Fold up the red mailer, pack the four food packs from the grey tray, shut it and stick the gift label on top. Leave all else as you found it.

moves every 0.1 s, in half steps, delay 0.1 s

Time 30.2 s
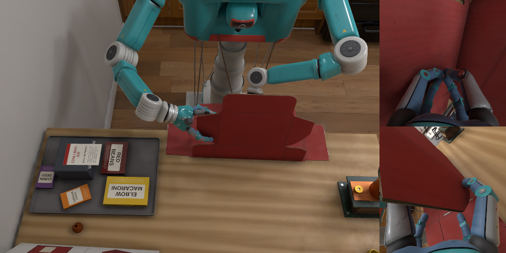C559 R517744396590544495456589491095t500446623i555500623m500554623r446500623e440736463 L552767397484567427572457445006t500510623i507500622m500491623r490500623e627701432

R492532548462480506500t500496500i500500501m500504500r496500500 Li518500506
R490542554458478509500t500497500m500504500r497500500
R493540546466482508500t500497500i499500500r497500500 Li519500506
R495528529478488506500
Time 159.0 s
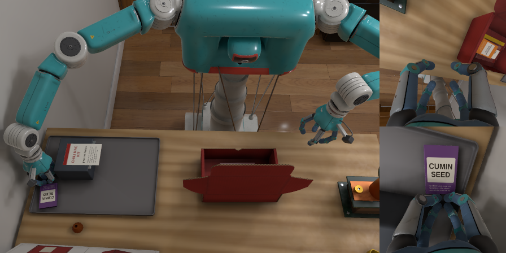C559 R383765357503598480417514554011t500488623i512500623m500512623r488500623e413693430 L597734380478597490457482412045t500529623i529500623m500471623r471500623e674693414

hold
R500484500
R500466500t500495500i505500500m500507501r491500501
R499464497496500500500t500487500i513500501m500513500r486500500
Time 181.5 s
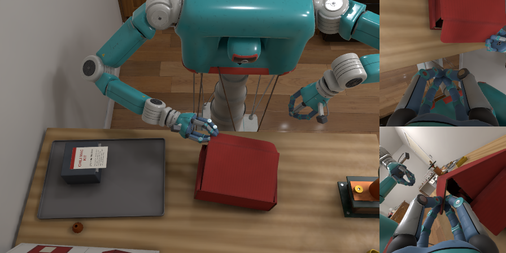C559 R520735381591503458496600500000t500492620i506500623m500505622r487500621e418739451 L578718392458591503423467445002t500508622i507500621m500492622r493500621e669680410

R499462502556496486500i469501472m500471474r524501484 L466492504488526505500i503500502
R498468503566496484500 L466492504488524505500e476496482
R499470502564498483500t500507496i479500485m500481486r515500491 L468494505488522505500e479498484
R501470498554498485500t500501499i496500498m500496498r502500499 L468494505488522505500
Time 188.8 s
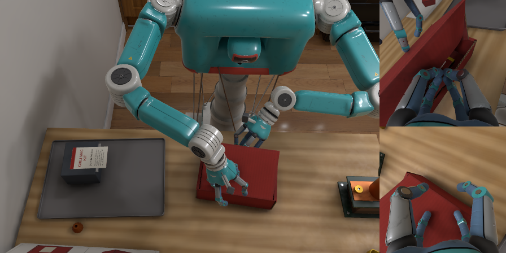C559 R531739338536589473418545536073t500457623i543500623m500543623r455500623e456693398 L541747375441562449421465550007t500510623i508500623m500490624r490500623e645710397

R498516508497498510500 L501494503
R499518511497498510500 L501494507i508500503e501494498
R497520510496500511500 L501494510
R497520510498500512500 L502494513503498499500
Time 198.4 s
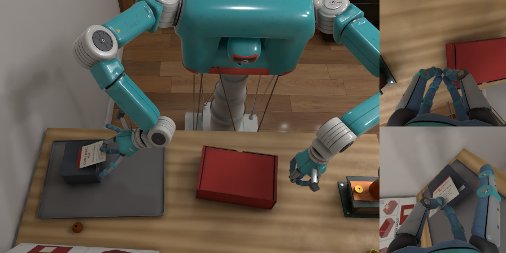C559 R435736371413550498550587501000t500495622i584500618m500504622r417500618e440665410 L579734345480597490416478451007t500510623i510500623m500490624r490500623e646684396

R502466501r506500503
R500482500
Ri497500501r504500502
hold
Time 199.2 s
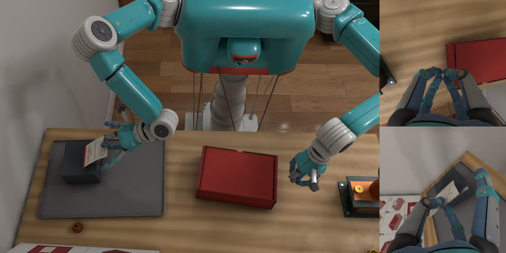C559 R442728370414550490550587504000t500495622i577500621m500504622r424500622e441660411 L579734345480597490416478451007t500510623i510500623m500490624r490500623e646684396

R574462495502472497500
R577470493502470497500
R583474491502470497500
R589478492502468497500e544478490
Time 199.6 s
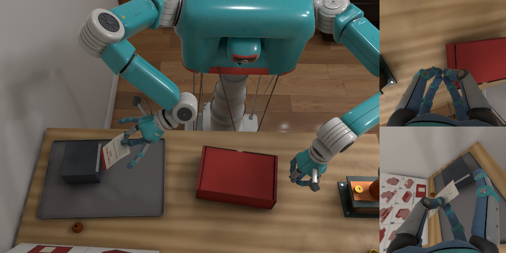C559 R459722367419552472550585517000t500495622i576500621m500504622r425500622e448655410 L579734345480597490416478451007t500510623i510500623m500490624r490500623e646684396

R595480494502464497500
R599482491500460496500t500512493m500488493
R602486490500460496500
R602492490502460497500
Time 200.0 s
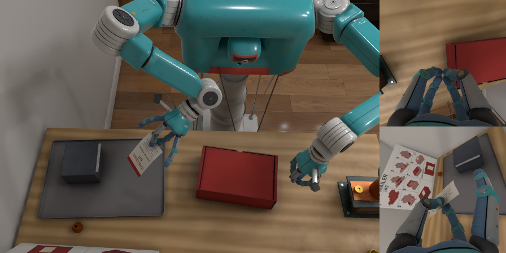C559 R484718364434555448544583533000t500496622i576500621m500505622r425500622e458651408 L579734345480597490416478451007t500510623i510500623m500490624r490500623e646684396

R604494490504460497500e551492490 L502498501
R602498490504462497500e553494491
R600500489502460497500e546500491
R598502488502460497500e543504492
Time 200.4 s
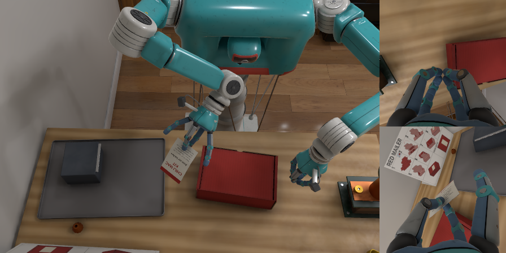C559 R505719361451557434535582546000t500496623i576500621m500505622r425500622e470651406 L579734345480597490416478451007t500510623i510500623m500490624r490500623e646684396

R600502489504460497500
R607506489505458498500 L501496503
R611512486505456498500
R601518488504460497500e542518491
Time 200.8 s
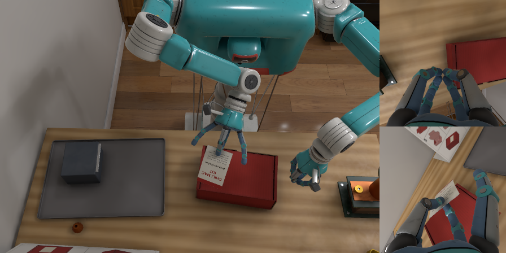C559 R529721358475560424519580557000t500496623i576500621m500505622r425500622e479653403 L579734345480597490416478451007t500510623i510500623m500490624r490500623e646684396

R583524491501466498500
R548530504501480498500
R518536517 L497496501
R502540524 L488498500499500502500
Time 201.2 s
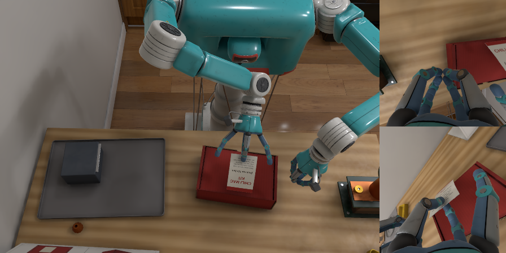C559 R541728358488562422510579561000t500496623i576500621m500505622r425500622e485658402 L579734345480597490416478451007t500510623i510500623m500490624r490500623e646684396

R502542529 L474498497498498503500
R503538527 L445500492497494510500
R503534527 L419500489497492514500
R502530524e520516497 L405502490497492514500
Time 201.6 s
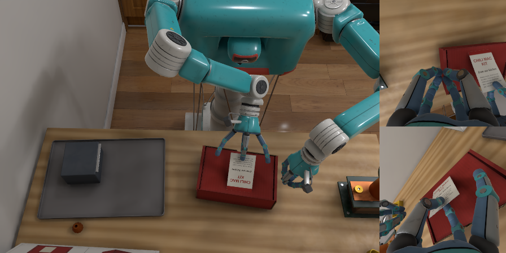C559 R542737364488562422510579561000t500496623i576500621m500505622r425500622e489664400 L567734343474596488419471448007t500510623i510500623m500490624r490500623e639685393

R503528523 L405502493496492511500
R502518517 L417506502
R501510510 L430510511
R500502504 L438516516499498497500
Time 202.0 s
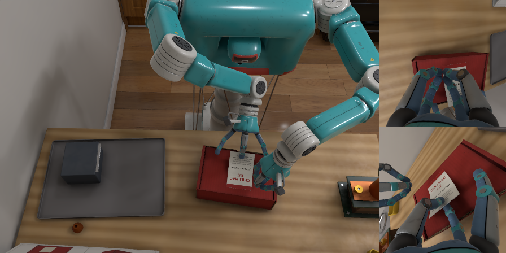C559 R542742367488562422510579561000t500496623i576500621m500505622r425500622e492666399 L549736342470594485423467446007t500510623i510500623m500490624r490500623e626687390

L445522517498498495500
L457526515498500495500
L471526511500500496500
R500498500 L485526506
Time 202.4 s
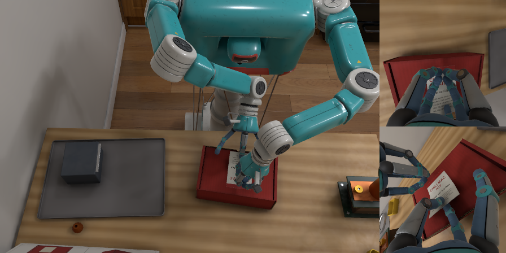C559 R542742367488562422511579561000t500496623i576500621m500505622r425500622e492666399 L539743345474595485422470445007t500510623i510500623m500490624r490500623e616689390

R501498498 L494526503498500499500
R499498497 L498526503
R499498497 L498524503
L499518502
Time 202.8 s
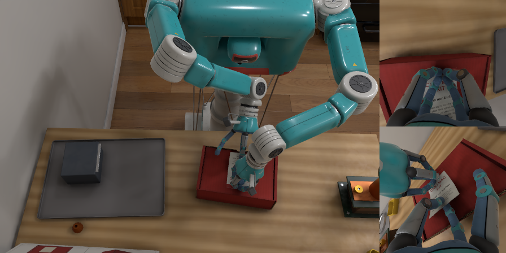C559 R542742366487562422511579561000t500496622i576500621m500505623r425500622e491666399 L538748346474595484422469445005t500510623i510500623m500492622r490500623e615692390

L499516502
Lm500497502
hold
Li501500501m500496502
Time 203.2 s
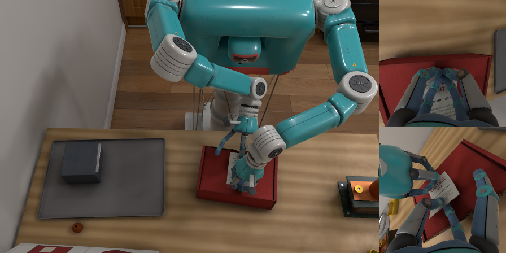C559 R542742366487561422511579561000t500496622i576500621m500505623r425500622e491667399 L538748346474595483422469446004t500510623i509500622m500492622r490500623e615692390

Lm500495502
Lr499500500
hold
Lm500494503
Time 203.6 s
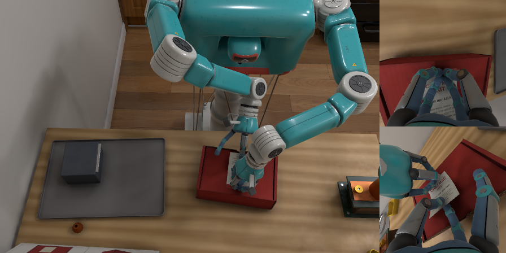C559 R542742366488562422511579561000t500496622i576500621m500505623r425500622e491667399 L538748345474595483422469446004t500510623i509500622m500492622r490500623e615692390

R499498497 Li502500502
Lm500493504r499500501
hold
Lm500492504
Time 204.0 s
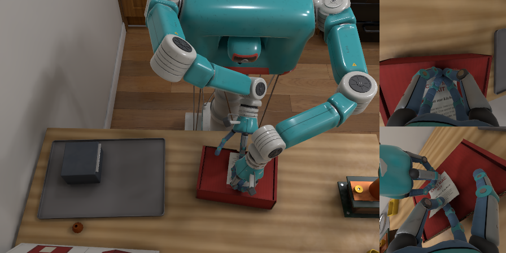C559 R542742366488562422510579561000t500496622i576500621m500505623r425500622e491667399 L538748345474595483422469446004t500510623i509500622m500492622r490500623e615692390

Li503500502
R500498500t500506496m500494497 Lm500491504
Rt500501500m500499500 Li503500503
Rt500498500m500502500 Lm500490505r499500501
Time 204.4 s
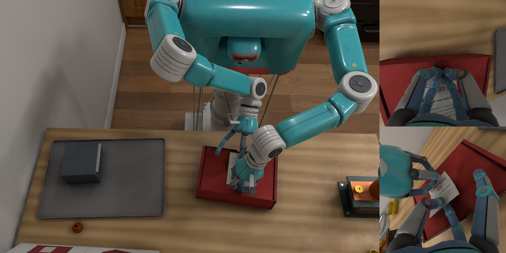C559 R542742366487562422511579561000t500496623i576500621m500505623r425500622e491667399 L538748345474595483422469446004t500510623i509500623m500492622r490500623e615692390

Rt500497500m500503500
Rt500496499m500504499 Li504500503m500490505
R500498500t500494500i506500497m500506500r494500497 Lm500489505
Ri513500493m500507500r487500493
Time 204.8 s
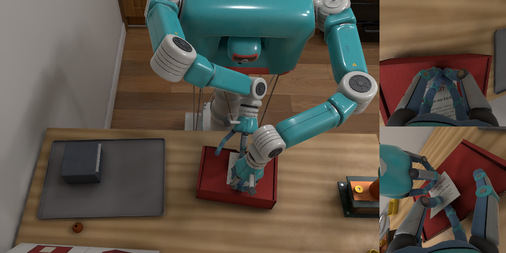C559 R542742366487561422511579561005t500491622i577500621m500509623r424500621e491667399 L538748345474595483422469446005t500510623i509500623m500492622r490500623e615692390

Ri514500492m500506501r486500492 Li505500503m500488505
Ri513500491r487500491
Rt500499500i509500493m500502500r490500493 Li506500502m500487505
R502492505i506500495
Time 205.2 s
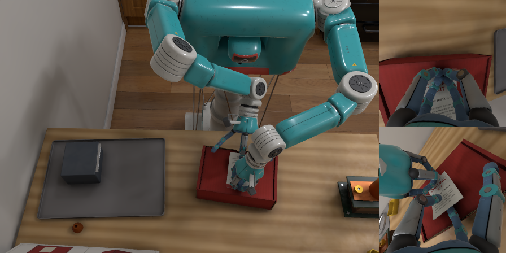C559 R542742366487561422511579561014t500488623i593500611m500515624r407500611e491667399 L538748345474595483422469446005t500510623i509500623m500492622r490500623e615692390

R503484515i504500497r496500497
R504476525m500498499 Li506500503m500486506
R506470535m500496498r499500499 Li506500503
R497470537m500495497 L502508501i505500502m500486506
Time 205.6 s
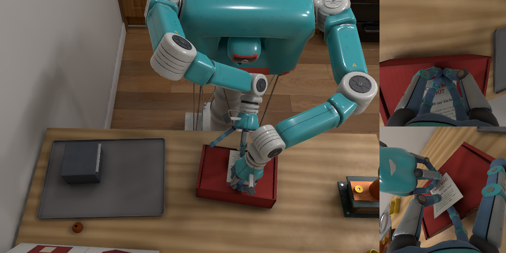C559 R543738370488561422511579560016t500488623i596500609m500517624r404500609e492664400 L538748346473595483422469446005t500510623i510500623m500491622r490500623e615692390

R479476529m500495497 L502492501m500485506
R460480523e471472507 L505482512
R444480522m500498499 L508482532i499500500r500500499e525484500
R438482520t500499500m500499500 L506500538i497500499m500493502e521488500
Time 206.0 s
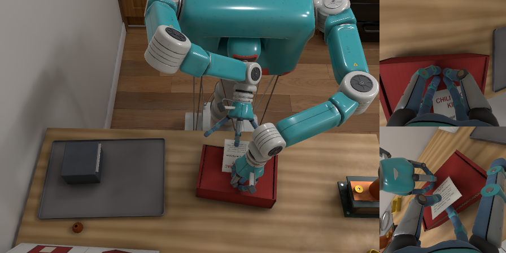C559 R535734376488562422510579561011t500488623i596500609m500512622r405500610e485658402 L539746349474595484422469446017t500510623i514500625m500480628r489500624e617690390

R438484513m500500501 L503524520i496500498m500503498e509508500
R440486510t500496500m500505501 L502532505m500507497
R441488508 L499528502m500505498
R436488503t500493500m500510500 L497508498m500500501
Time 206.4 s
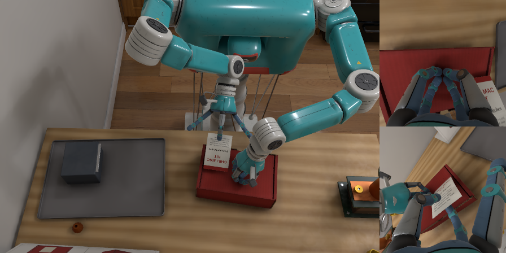C559 R521731379488561422510579561017t500484623i596500609m500515623r405500610e473654403 L539748351474595483422469446005t500510623i510500622m500491622r490500623e619690390

R435488502m500510500 L496488500
R435490502t500492500m500512500e435488521 L498478512
R434490500t500493500m500512500e434488525 L505480532m500499501
R449490501m500510500e444492522 L507498536
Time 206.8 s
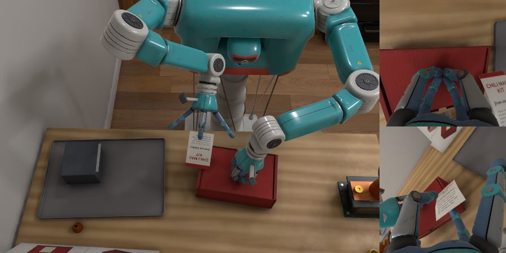C559 R507729379488562422511579561037t500476623i596500609m500527623r405500610e458652408 L539746354474595484422470446007t500510623i510500623m500489623r490500623e621689390

R476494502m500507500 L504524518m500501500
L502532505
Rm500501500 L502516501
Rm500498501 L499504502m500497502
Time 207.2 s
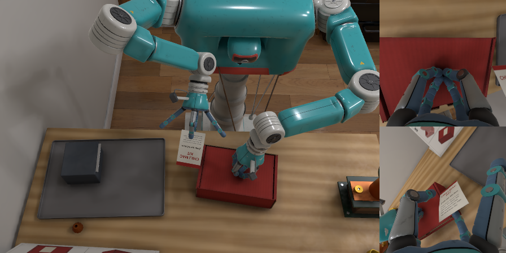C559 R504729379488561422510579561046t500474623i596500609m500533623r405500610e454651409 L540748356473595483422469446004t500510623i509500622m500493622r490500623e622690390

Rm500497501 L499486502i501500501m500496502
Rm500496501 L502476513
Rm500496500 L506478531
Rm500496500 L506500535m500499500
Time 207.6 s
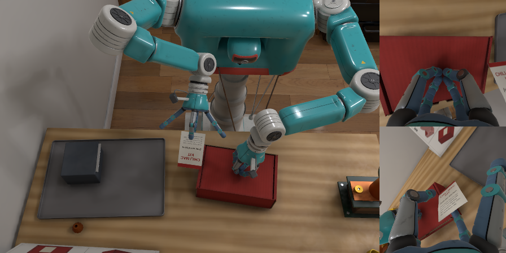C559 R504729379488562422511579561043t500474623i596500609m500530624r405500610e454651409 L540745360474595484422469446007t500510623i510500623m500489624r490500623e623688390

Rm500496500 L504524518m500501500
L500530504
Rm500497499 L499516502
L499502502m500497502
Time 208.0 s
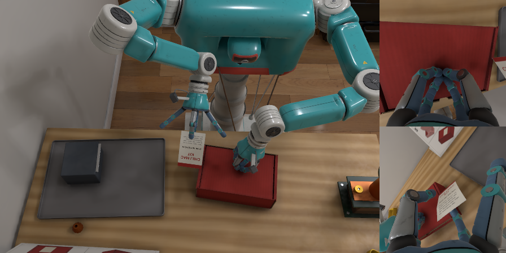C559 R504729379488561422510579561039t500474623i596500609m500526623r405500610e454651409 L541749362474595483422469446004t500510623i510500622m500493622r490500623e624690390

R498500499 L499486502
L500476512m500496502
L504476530
Rm500501500 L504498534m500499500
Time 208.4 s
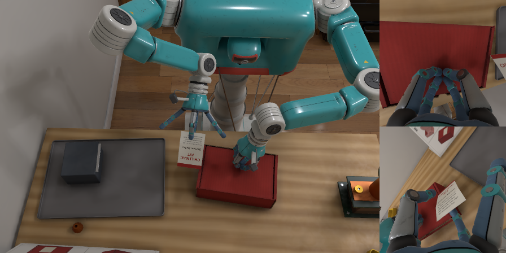C559 R504729378488562422511579561038t500474623i596500609m500525623r405500610e454651409 L541745365474595484422469446007t500510623i510500623m500490624r490500623e625688390

L502526517
Rm500501501 L501532503m500501500
Rm500501501
Rm500501501 L499500502
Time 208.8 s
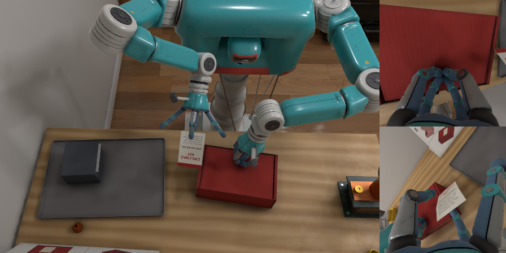C559 R504729379488561422511579561039t500474623i596500609m500526623r405500610e454651409 L542749366474595483422469446004t500510623i510500622m500493622r490500623e626689390

L499478502m500496502
L506454501
L518438501m500498500
L529440498t500501500i501500500m500499500r499500501
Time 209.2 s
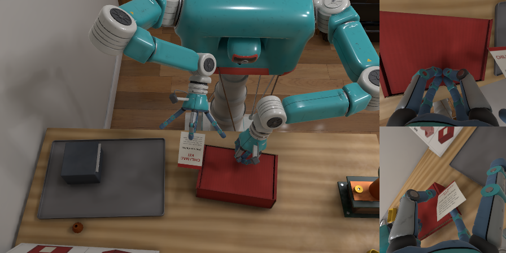C559 R504729379488562422511579561040t500474623i596500609m500527624r405500610e454651409 L543741366474595484422469446007t500510623i510500623m500489624r490500623e628685391

Rm500500499 L542448491501500503500
L554456489t500504500i504500500m500496500r496500500
L568458485501500503500t500504500
L579462482502500505500t500507500i507500500m500493500r493500500
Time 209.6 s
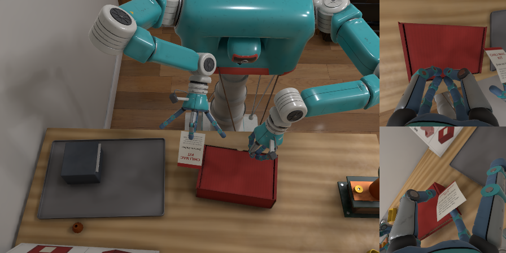C559 R504729379488562422511579561040t500474623i596500609m500527623r405500610e454651409 L557730363472595485423468445014t500514623i513500623m500486623r486500623e639681394

L590468479502502508500t500507500i507500500m500493500r493500500
L603476475501502510500t500507500i507500500m500493500r493500500
L615484470501500510500t500509500i510500500m500490500r490500500
L593490476501500507500e564502538
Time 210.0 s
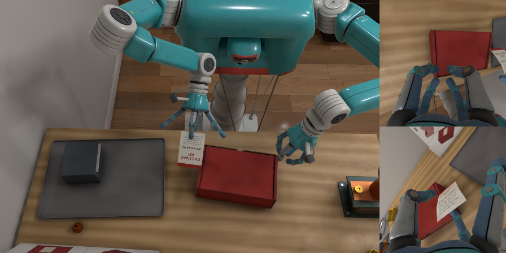C559 R504729379488562422511579561040t500474623i596500609m500527623r405500610e454651409 L580726357465592486425463445032t500523623i522500623m500478623r477500623e658681402

L545494489e531494522
Le506496506
hold
L499494502500500500500
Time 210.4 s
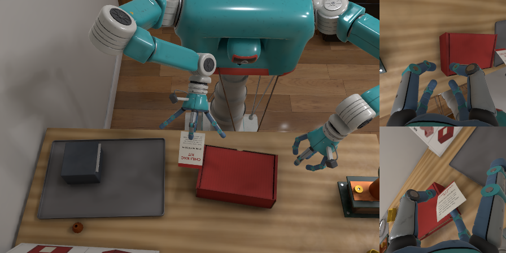C559 R503729378488562422511579561040t500474623i596500609m500527623r405500610e454652409 L583725356464592486425463446039t500526623i526500623m500474623r473500623e662681405

hold
hold
Rm500500501
L499498502
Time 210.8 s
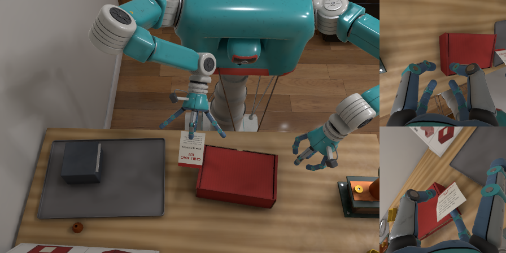C559 R504729378488562422511579561040t500474623i596500609m500527623r405500610e454652409 L583725356464592486425463446039t500526623i526500623m500474623r473500623e662681405

L499498502
hold
hold
hold
R502484501t500504500m500498499 L495502488504500497500t500495500i495500500m500505500r505500500
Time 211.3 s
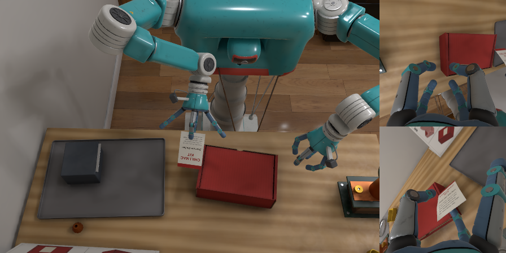C559 R504729378488562422511579561040t500474623i596500609m500527624r405500610e454652409 L583725356464592486425463446039t500526623i526500623m500474623r473500623e662681405

R504474500t500508500 L493508476506502494500t500494500
R506474497t500501499m500495498r499500499 L491510472507502492500t500494500m500505500r505500500
R512478495500502500500t500502498i498500502m500490497r501500500e512482502 L490510474507502492500t500494500i492500500m500506500r508500500
R517484494t500504497i495500504m500486495r503500503 L489508475507500492500t500494500i495500500m500506500r505500500
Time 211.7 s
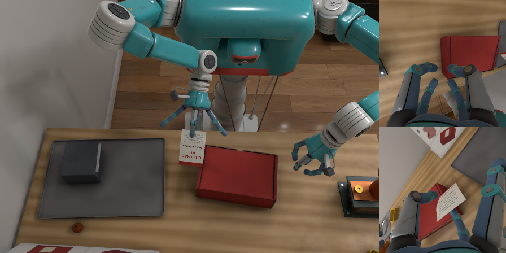C559 R505725378487562422511579561033t500478622i596500609m500524622r405500610e454648411 L581728351468594491423469445029t500520623i522500623m500478623r478500623e654682400

R527492488t500504498i495500504m500490496r506500505 L488508477506500494500t500494500i492500500m500506500r505500500
R548498479t500505498i495500504m500492496r505500504 L486510481507502495500t500494500m500506500r505500500
R571496467t500501500i495500504m500499500r506500504 L484506480507502495500t500495500i495500500m500506500r505500500
R589496460t500502499i495500504m500498499e582510477 L485504482507500495500i495500500m500506500r505500500
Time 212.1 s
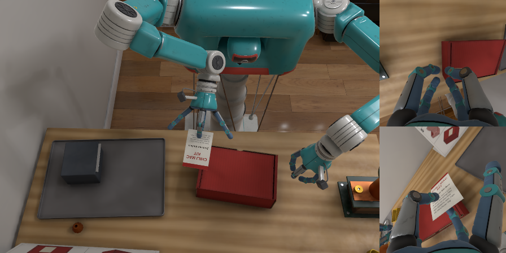C559 R513723374487562422511579561016t500483620i591500613m500512618r411500615e464649408 L578730346472596497421475444015t500513624i514500623m500485624r484500623e646682396

R597498458i494500504m500498499r503500502e589512481 L484504487506500497500t500498499i498500499m500503499r502500499
R589498463t500505499i495500503m500494498r504500503e579516485 L481504489505500498500t500494497i492500496m500508496r507500496
R577498469r505500503 L477504492506500497500t500499500i498500500m500502500r503500500
R555500480i496500502m500495499r503500502 L470500492506502497500
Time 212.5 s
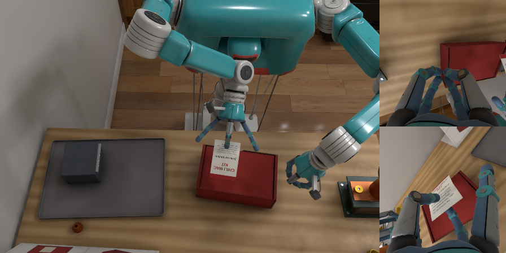C559 R533723364487562422511579561010t500486619i584500618m500509617r416500618e481652404 L574732342475597502420480443003t500508622i509500622m500491622r490500621e637683393

R534506489t500503499i495500503m500496499r500500499 L464502494506502497500t500502501
R521512496t500503500m500496500r500500499 L462502495506500497500m500499500
R514520499t500504500i496500502r501500500 L458500497506500497500
R507524504t500504500i498500501m500496500r505500502 L454500500505502498500
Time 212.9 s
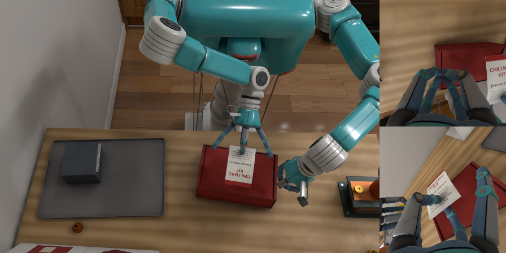C559 R541726362487562422511579561001t500489619i580500620m500504616r419500619e486656403 L566733341477597507419486443006t500510623i510500623m500490623r490500623e626683390

R503528511t500504499m500496499r506500503 L453502501505502498500
R500530516t500502500i499500500m500498500 L454502504
R502532517t500500501m500501502 L452504508502500501500
R503528515t500499502m500503503r499500500e515514497 L448510512
